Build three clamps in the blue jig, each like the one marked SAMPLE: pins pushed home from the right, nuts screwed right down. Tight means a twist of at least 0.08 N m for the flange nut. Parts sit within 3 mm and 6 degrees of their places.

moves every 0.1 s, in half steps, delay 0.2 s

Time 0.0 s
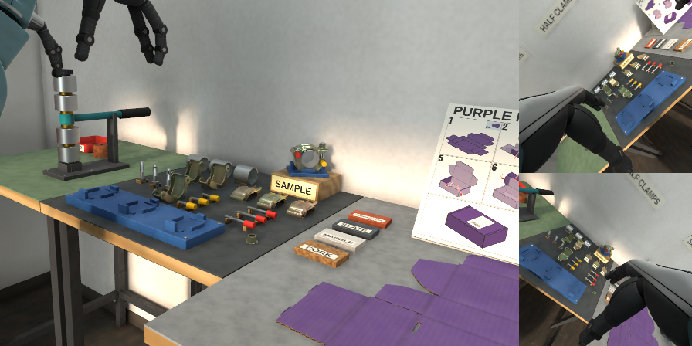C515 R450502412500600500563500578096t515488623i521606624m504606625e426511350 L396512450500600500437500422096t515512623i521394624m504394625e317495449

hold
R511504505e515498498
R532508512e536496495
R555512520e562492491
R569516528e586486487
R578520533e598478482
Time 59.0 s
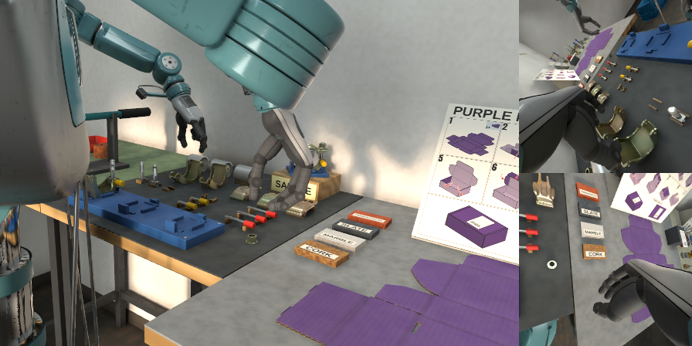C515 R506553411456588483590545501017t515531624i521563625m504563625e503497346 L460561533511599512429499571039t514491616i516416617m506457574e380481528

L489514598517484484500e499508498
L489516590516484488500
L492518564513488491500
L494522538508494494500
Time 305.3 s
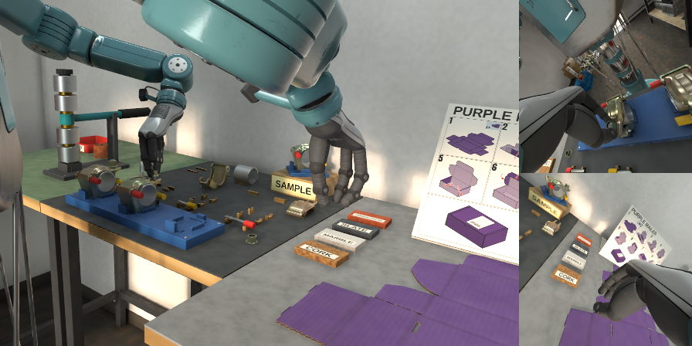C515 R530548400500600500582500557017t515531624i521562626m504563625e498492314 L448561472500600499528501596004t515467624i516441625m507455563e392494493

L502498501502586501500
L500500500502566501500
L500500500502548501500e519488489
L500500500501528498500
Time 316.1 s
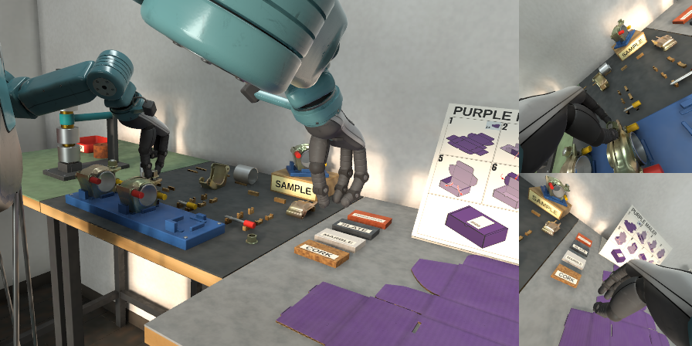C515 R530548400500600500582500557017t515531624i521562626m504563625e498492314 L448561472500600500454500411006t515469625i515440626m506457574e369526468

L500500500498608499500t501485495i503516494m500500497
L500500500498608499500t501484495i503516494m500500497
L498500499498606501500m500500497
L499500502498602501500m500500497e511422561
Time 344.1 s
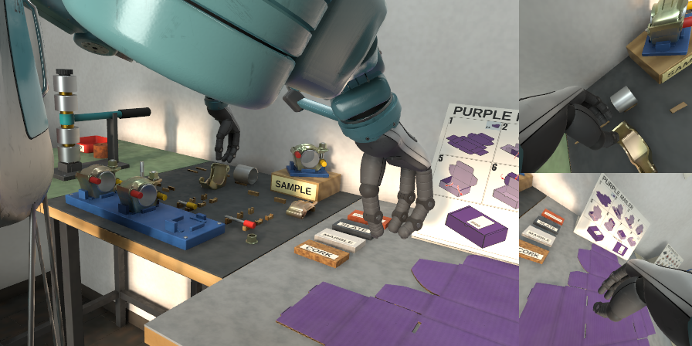C515 R543548374500600500591500541017t515531624i521562626m504563625e495492295 L480566536486595473456469416026t515474625i524433625m506432625e414491498

L496534491
L497520495
hold
hold
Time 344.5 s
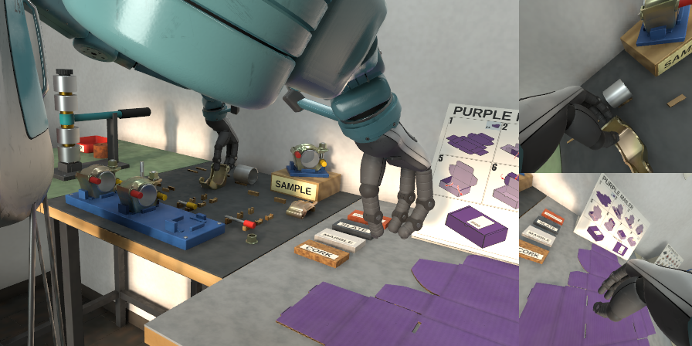C515 R543548374500600500591500541017t515531624i521562626m504563625e495492295 L479573534485595474455470416026t515474625i524433625m506432625e414494496

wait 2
Lt500496500i500503500m500502500
Lt500494500i500505500m500504500
Lt500494500i500505500
Lt500500499i500506500m500504501
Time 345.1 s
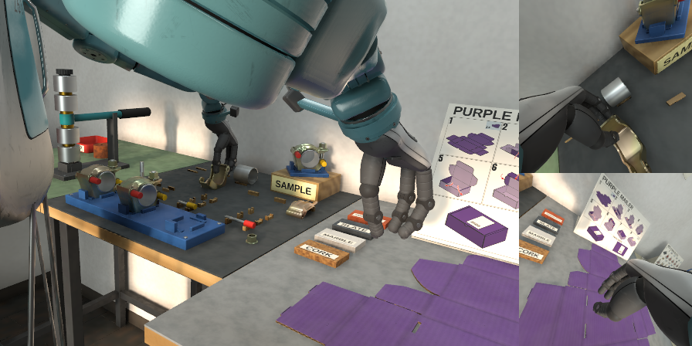C515 R543548374500600500591500541017t515531624i521562626m504563625e495492295 L479575534485595474455470416023t515472625i524434626m506433625e414494496

Li500506500m500504501
Lt500502500i500506500m500505500
Li500502499m500506499
Li500500499m500506499
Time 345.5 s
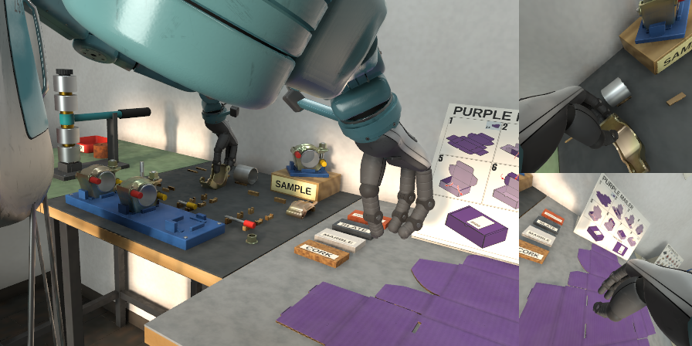C515 R543548374500600500591500541017t515531624i521562626m504563625e495492295 L479575534485595474455470416016t515471624i524441626m506438626e414494496

Lm500505500
Lt501495499i500502500m500501499
Lt501487497i499506499m500503498
Lt502481494i498509497m500506496
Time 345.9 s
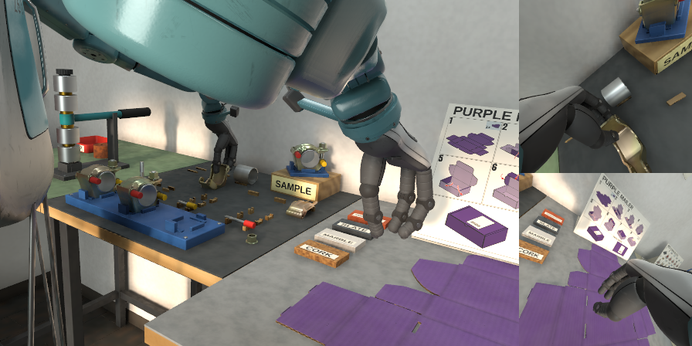C515 R543548374500600500591500541017t515531624i521562626m504563625e495492295 L479575534485595474455470416014t515472625i524442625m506443626e414494496

L500496500t502481494i498509497m499508496
L500472500i498510497m499509496
L500444500t501484495m499509496
L499416496500504500500
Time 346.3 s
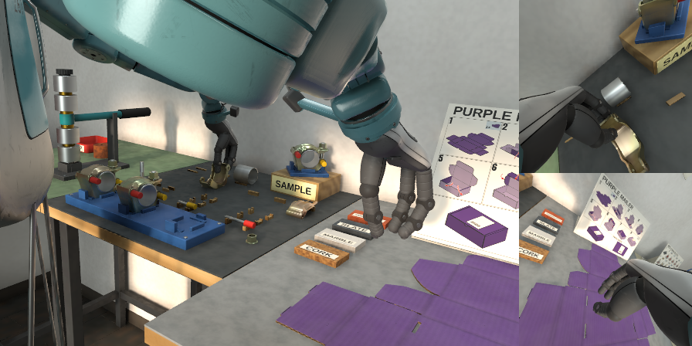C515 R543548374500600500591500541017t515531624i521562626m504563625e495492295 L479574534485595474455470416009t515467624i524443625m506443625e414494496

L498404485498514499500
L495422457498542499500e453462531
L491452430496568499500
L491474415496580499500
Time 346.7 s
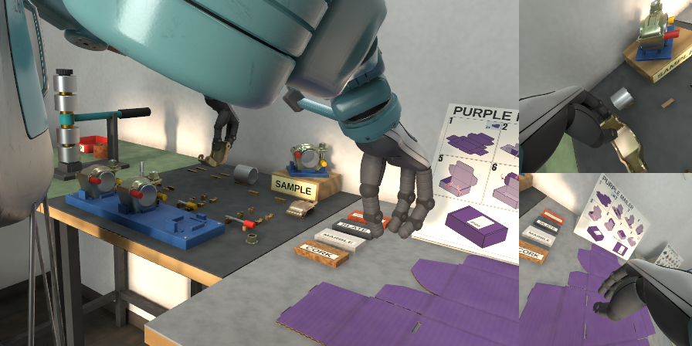C515 R543548374500600500591500541017t515531624i521562626m504563625e495492295 L479557532484596475448470420009t515468624i524444625m506444625e407488502

L490484411496582499500
L491486409496584501500
L490488411496584501500
L490488411494584498500
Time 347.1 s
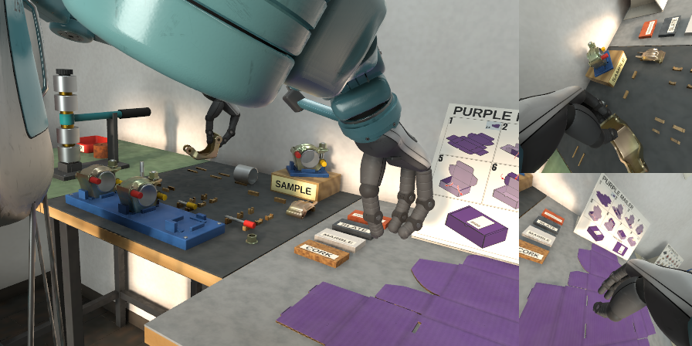C515 R543548374500600500591500541017t515531624i521562626m504563625e495492295 L476552514473595487413470461009t515468624i524444625m506444625e398485505

L488488410494584498500
L488486410496584501500e511496499
L489488408498584501500e521498497
L490486411498584501500e526502494
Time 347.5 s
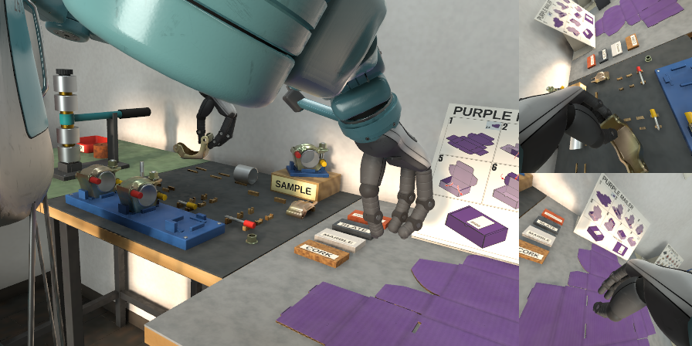C515 R543548374500600500591500541017t515531624i521562626m504563625e495492295 L474549496470595502407470519009t515468624i524444625m506444625e395484506

L488488410495582503500e533506492
L488484412497582503500
L486486412499584504500
L488486412499584504500
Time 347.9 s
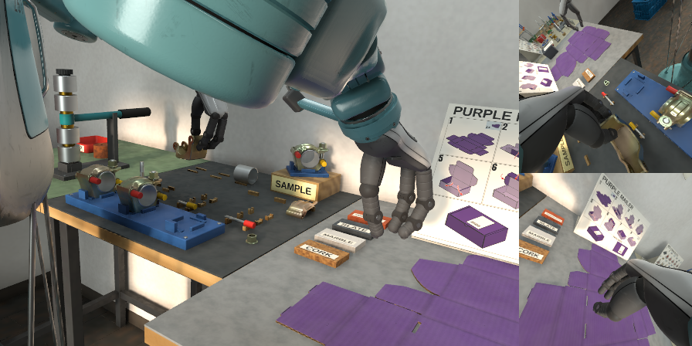C515 R543548374500600500591500541017t515531624i521562626m504563625e495492295 L471546478475595518435470570009t515468624i524444625m506444625e400484505

L486488412498582506500
L485486414499582504500
L485486414499582504500
L483486413499582504500
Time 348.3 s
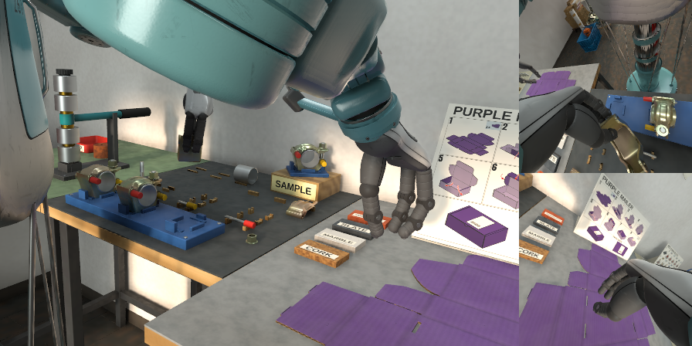C515 R543548374500600500591500541017t515531624i521562626m504563625e495492295 L469543459488595529488469594009t515468624i524444625m506444625e411486501

L485492415499580504500e567500457
L487522431501568504500
L491556448501550502500i498509496m500507497
L495584472499526502500
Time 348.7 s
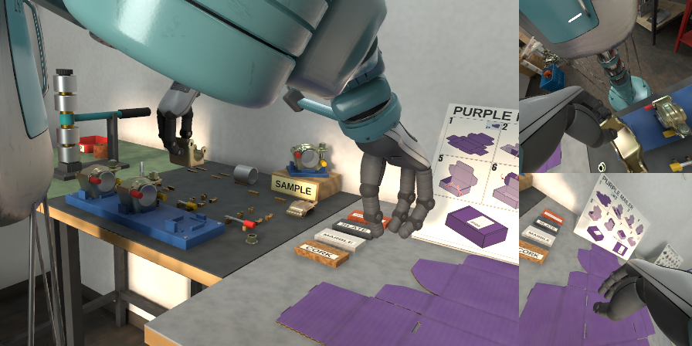C515 R543548374500600500591500541017t515531624i521562626m504563625e495492295 L467541444502595531538470588009t515468624i524444625m506444625e424488493

L498592491
L500578500
L500554500501500498500
L500528500
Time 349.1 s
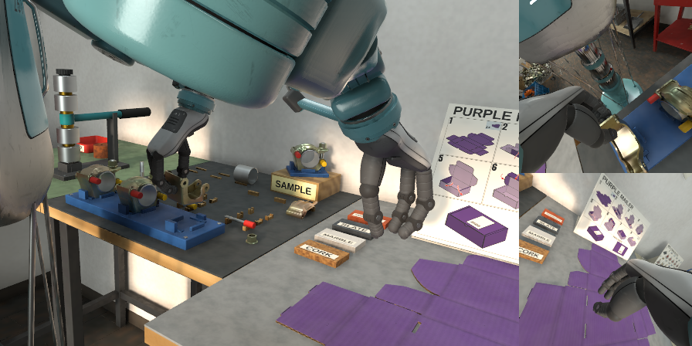C515 R543548374500600500591500541017t515531624i521562626m504563625e495492295 L466559437508595530558471576008t514468624i523445625m507444625e428495486

hold
hold
hold
hold
L502506499505496497500
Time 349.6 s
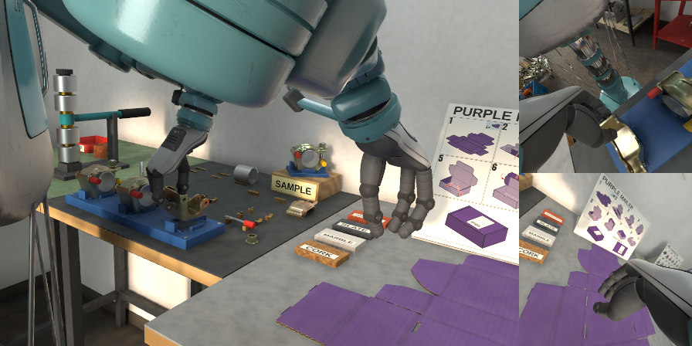C515 R543548374500600500591500541017t515531624i521562626m504563625e495492295 L465565437508595531558470576008t514468624i523445625m507444625e428498484

L502512499510492494500
L501512498510492494500
L500510500
L500508500
